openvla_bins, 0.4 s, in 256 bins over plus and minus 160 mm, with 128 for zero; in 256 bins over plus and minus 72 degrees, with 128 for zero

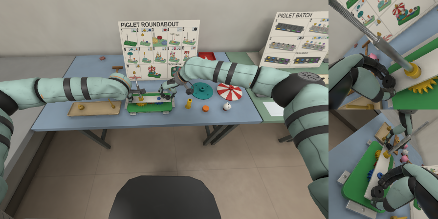R 19 -67 594, 2 55 84, -98 -16 13, 29, tips 13 19 104, 20 61 105, 5 62 105. L -172 -59 591, 2 55 84, 34 78 -52, 28, tips 13 -20 104, 20 -60 105, 5 -61 104. Base. Head 1 46. Camera 519, 0 -54 -84

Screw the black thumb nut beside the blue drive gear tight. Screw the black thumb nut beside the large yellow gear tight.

128 128 127 128 118 115 94 128 128 128 128 128 128 129 127 129 129 128 128 128 119 116 96 128 129 128 128 128 128 128 128 128 128 128 128 128 128
